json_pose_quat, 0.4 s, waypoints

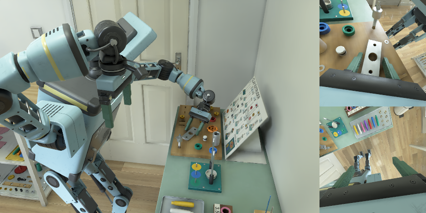R 328 -281 509, 0 0 -100, 0 -100 0, 110. L 432 315 38, -28 -71 -64, -93 36 0, 58. Base. Camera 633 -846 904, -27 81 -52, 95 30 -2
{"right": {"position": [0.328, -0.281, 0.509], "rotation": [0.000, -1.000, -0.001, 0.000], "gripper": 0.110}, "left": {"position": [0.432, 0.315, 0.038], "rotation": [0.349, 0.511, -0.749, 0.237], "gripper": 0.058}, "base": [0.000, 0.000, 0.000]}

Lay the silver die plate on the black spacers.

{"left": {"rotation": [0.348, 0.515, -0.746, 0.238], "gripper": 0.035}}
